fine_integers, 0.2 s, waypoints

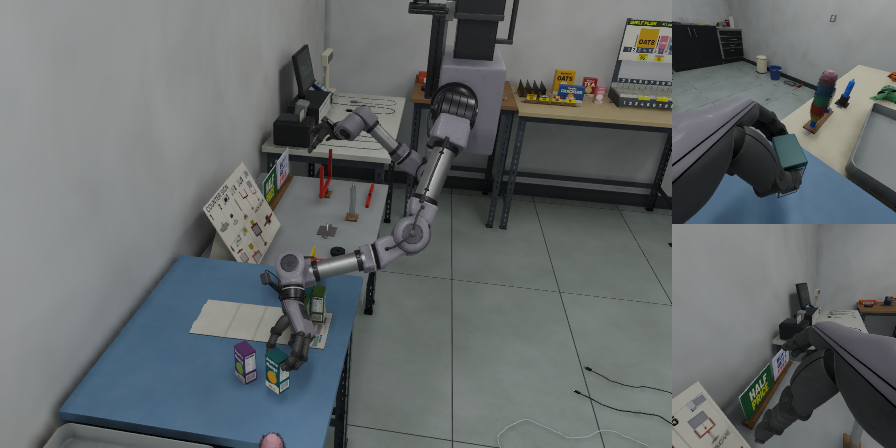R 520 -283 1100, 70 -10 -71, 10 -97 23, 96, tips 15 -12 123, 26 105 124, 5 106 125, -16 106 122, -40 102 103. L 386 749 953, 36 54 -76, 83 -56 0, 43, tips 15 -18 124, 23 -75 125, 5 -75 125, -11 -40 61, -27 -38 56. Base. Camera 111 1774 1865, 13 -87 -47, -99 -16 3
51984,-28325,109997,27403,2636,11005,9600,1502,-1206,12306,2592,10544,12443,500,10635,12532,-1610,10620,12173,-3973,10203,10318,38586,74862,95308,-23626,-12646,-8693,4276,1474,-1762,12419,2305,-7536,12511,500,-7539,12518,-1140,-3990,6099,-2712,-3763,5551,0,0,0

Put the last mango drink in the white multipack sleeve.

51963,-28258,109974,27400,2625,11004,9600,1499,-1201,12307,2591,10539,12445,500,10631,12533,-1610,10615,12175,-3972,10200,10320,38306,73597,100533,-25257,-10326,-9275,2772,1595,-2872,12246,2211,-6902,12414,500,-6990,12373,-1138,-3990,5894,-2711,-3763,5426,-4,17,-1
